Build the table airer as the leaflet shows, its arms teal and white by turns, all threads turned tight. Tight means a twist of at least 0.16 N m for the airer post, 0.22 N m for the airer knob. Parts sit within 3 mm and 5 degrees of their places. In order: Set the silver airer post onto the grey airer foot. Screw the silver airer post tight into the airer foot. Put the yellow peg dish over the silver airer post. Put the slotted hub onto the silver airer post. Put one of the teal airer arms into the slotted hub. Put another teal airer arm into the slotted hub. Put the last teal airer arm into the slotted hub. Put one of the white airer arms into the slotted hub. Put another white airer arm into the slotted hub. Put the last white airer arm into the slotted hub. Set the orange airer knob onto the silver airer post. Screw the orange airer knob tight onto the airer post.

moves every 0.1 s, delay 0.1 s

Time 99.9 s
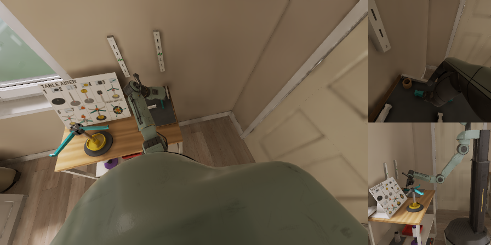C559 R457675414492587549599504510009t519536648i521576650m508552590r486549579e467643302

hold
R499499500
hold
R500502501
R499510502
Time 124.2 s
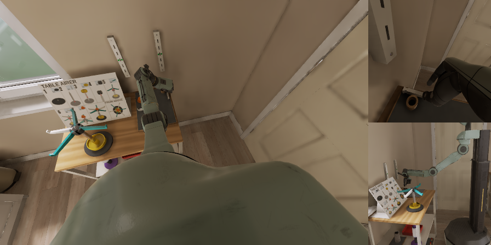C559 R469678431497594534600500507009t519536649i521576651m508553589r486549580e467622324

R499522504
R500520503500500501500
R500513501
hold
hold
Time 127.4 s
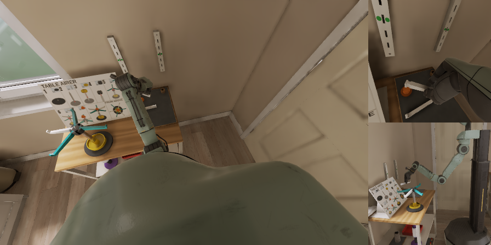C559 R429650396470595512543502590000t519543648i522567650m508554576r486551568e468647297

R462483468498465500500
R461484468499465500500
R460484467499465500500
R459483466498466500500
R457482465499466500500
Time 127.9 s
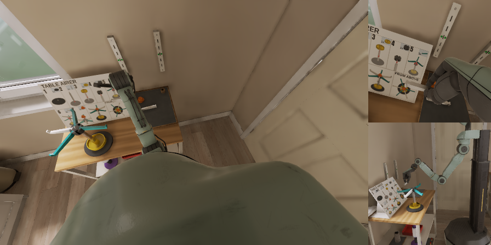C559 R408641377471595491478503598000t519543648i522567650m508554576r486551568e464644298

R454482463499466500500
R452481461498467500500
R452481460499470500500
R457483463499476500500
R464488469499483500500
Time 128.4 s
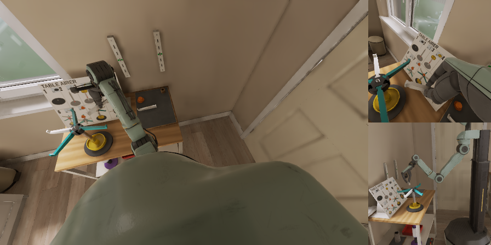C559 R383631356483596476427504568000t519543648i522567650m508554576r486551568e452636302

R477501481499490501500
R489511492499496501500
R497510498
hold
hold
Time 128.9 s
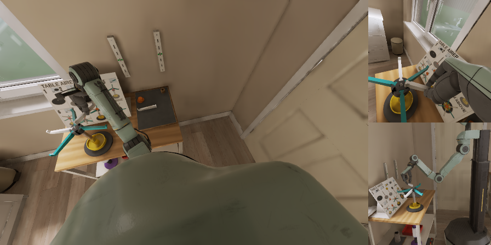C559 R375633348487595473419505558000t519543648i522567650m508554576r486551568e449636300

R500500500
R500501500
R500504500500500501500
R500507501501501502500
R501508501
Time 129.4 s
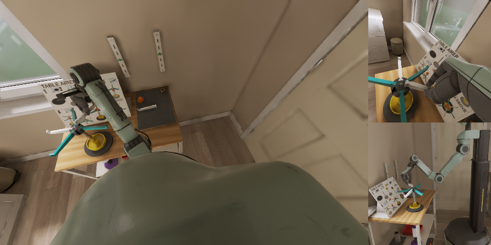C559 R374634348485595474419504558000t519543648i522567650m508554576r486551568e450637299

R501507500
hold
R500501500
hold
hold
R501508499
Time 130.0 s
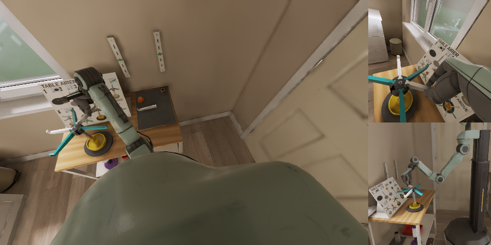C559 R375636349484595474419503559000t519543648i522567650m508554576r486551568e451639298

R503515499500502500500
R508511496500510500500
R513503492500519500500
R515500489500522500500
R514500488500521500500
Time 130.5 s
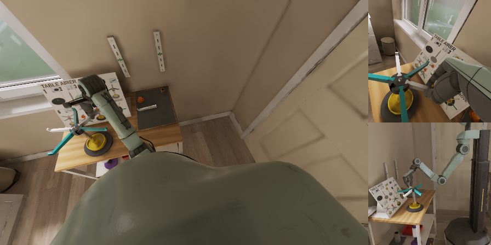C559 R379641346479595478432503574000t519543648i522567650m508554576r486551568e455646290

R508500493500513500500
R502500498t507537482r500501500
hold
hold
Rt506534485i507465481
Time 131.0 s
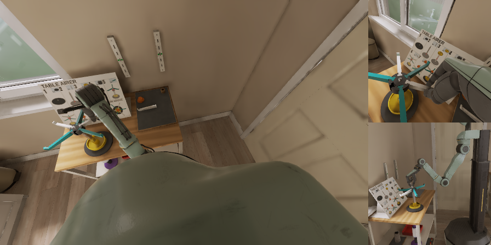C559 R381641344476595481445502583000t519543648i522567650m508554576r486552568e456648287

Rt503516495i503483494
Rt500499500i499500500
Ri500501500
hold
Rt500500499i500500499
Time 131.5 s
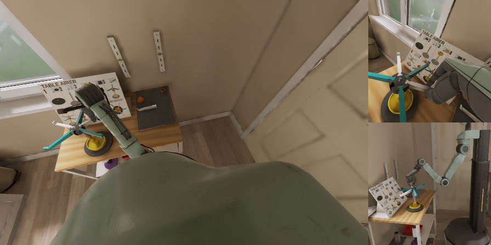C559 R381641344476595481445502583002t519541648i522569651m508554576r486552568e456648287

Rt500499500i499501500
Rt500495500i499506500m500499502r500499502
Rt500494500i499508499m500501505r500498506
Rt500496501i499505500m500500506r500499506
Rt501500500i500502500m500497507r500499507
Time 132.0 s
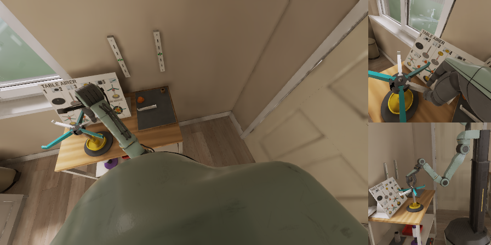C559 R381641344476595481445502583010t519536648i521575650m508554579r486550572e456648287

R500492500t501501500m499498507r500499506
R500482500m499500506r500498505
R502479502m500500503
R505481505500501499500m500500503
R514490512500502500500
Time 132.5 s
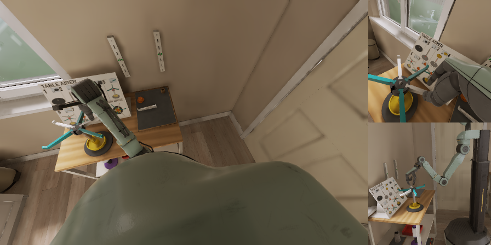C559 R382633345476595481445502583009t520536648i521576650m508552588r486548579e453644291

R525501522500503500500
R535510530499506500500
R541514535499508501500
R543519537500509501500
R542524536500510501500
